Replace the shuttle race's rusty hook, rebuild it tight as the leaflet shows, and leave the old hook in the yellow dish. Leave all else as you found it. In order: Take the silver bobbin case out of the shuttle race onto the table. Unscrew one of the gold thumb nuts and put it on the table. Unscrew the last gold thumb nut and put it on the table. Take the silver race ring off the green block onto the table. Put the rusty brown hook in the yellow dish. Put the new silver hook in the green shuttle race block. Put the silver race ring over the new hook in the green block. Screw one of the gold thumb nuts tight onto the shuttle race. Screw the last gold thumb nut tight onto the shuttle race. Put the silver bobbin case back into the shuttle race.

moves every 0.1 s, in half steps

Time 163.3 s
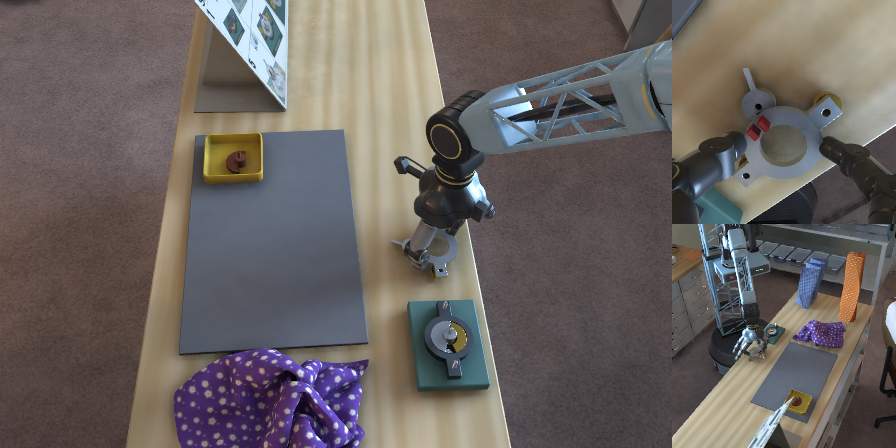C553 R551728416500600500567499575067t500453676i530614666m500544678r470614665e611585350

Ri500492505r500492505
Ri500495503r500492505
R500496500i500498501r500492505
R500478500i500496502r500492504
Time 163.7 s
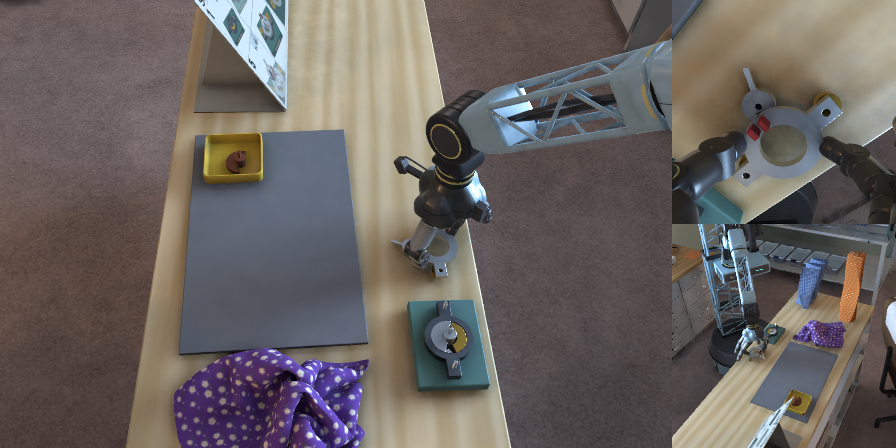C553 R551728416500600500567499575067t500453676i530606671m500544678r470604672e611584350

R501456497
R501436486
R499428466i500496502r500496502
R499440429
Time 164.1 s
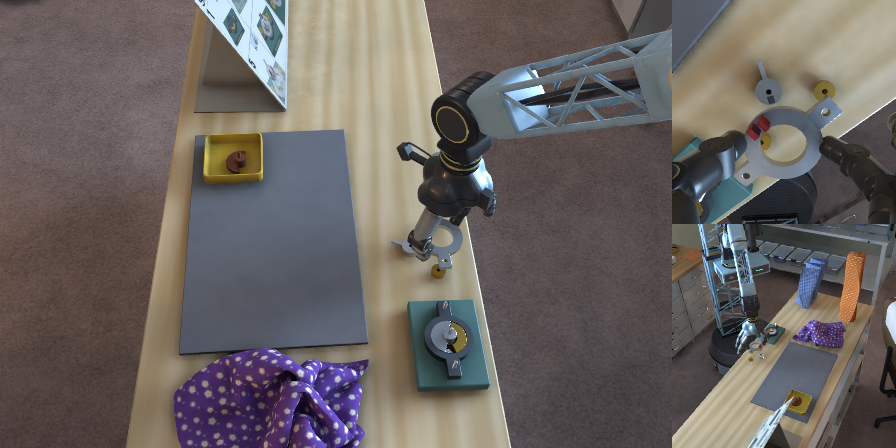C553 R551716413500600501567499575067t500453676i530602673m500544678r470598675e614577345

R502462398500502500500i500496502e518444439
R501478380e516448436
R504484376i500497501e512452436
R503490379
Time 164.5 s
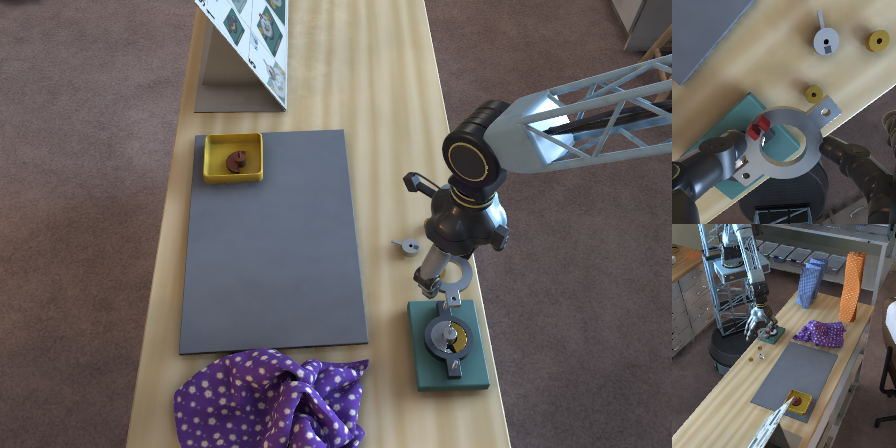C553 R551710389500600501567499574067t500453676i530598675m500544678r470595677e617565330

R501500389i500497501
R501522424
R501538461
R500528488
